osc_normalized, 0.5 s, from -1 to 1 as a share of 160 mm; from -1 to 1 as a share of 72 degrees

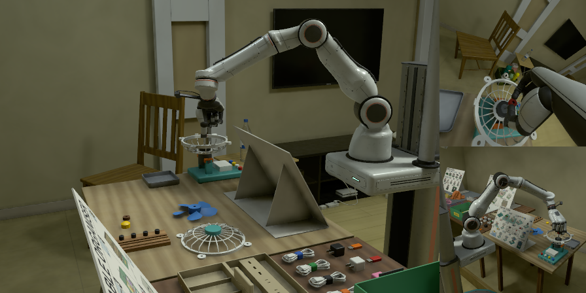R 589 -386 177, -1 -5 -100, -34 -94 5, 7, tips 25 45 154, 25 84 157, 9 63 92, -14 60 82, -31 58 74. Base. Camera 1097 1403 631, -29 -92 -26, -95 31 -1

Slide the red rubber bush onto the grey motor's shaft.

[-0.003, 0.005, -0.013, 0.000, 0.000, 0.000, 1.00, 0.000, 0.000, 0.000, 0.000, 0.000, 0.000, 0.000, 0.000, 0.000, 0.000, 0.000, 0.000, 0.000, 0.000, 0.000, 0.000, 0.000, 0.000]
